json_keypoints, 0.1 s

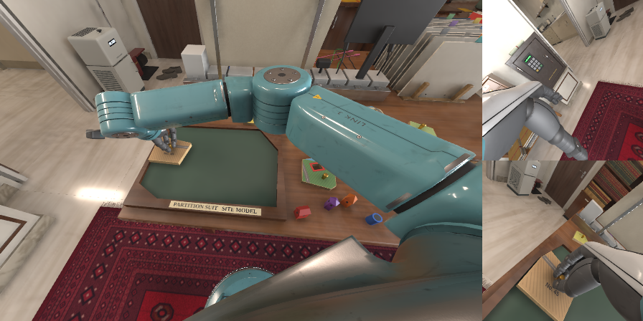R 598 60 50, -1 4 -100, 90 -43 -3, 3, tips 14 36 124, 24 53 125, 6 56 125. L 95 539 309, 0 0 -100, -78 -63 0, 96, tips 15 12 123, 21 -106 124, 4 -106 125. Base. Head -22 54. Camera 206 -27 435, 54 -22 -81, -37 -93 0
{"right": {"points": [598.7, 54.8, 170.2, 587.1, 65.0, 50.6, 607.9, 55.0, 50.0], "thumb": [14.4, 36.4, 124.0], "index": [23.6, 52.8, 125.1], "middle": [5.7, 56.2, 125.0]}, "left": {"points": [94.8, 538.8, 429.3, 49.6, 502.7, 309.3, 140.0, 575.3, 309.4], "thumb": [15.2, 12.0, 123.1], "index": [21.2, -105.7, 124.2], "middle": [4.1, -106.2, 125.3]}, "base": [0.0, 0.0, 0.000], "head": [-0.383, 0.951]}

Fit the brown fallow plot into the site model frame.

{"right": {"points": [599.0, 55.7, 165.2, 588.9, 65.2, 45.6, 606.9, 56.6, 45.0], "thumb": [14.4, 48.6, 119.9], "index": [23.0, 50.5, 124.3], "middle": [5.9, 48.6, 121.1]}, "left": {"points": [94.7, 538.9, 429.3, 49.5, 502.8, 309.2, 139.9, 575.4, 309.3]}}
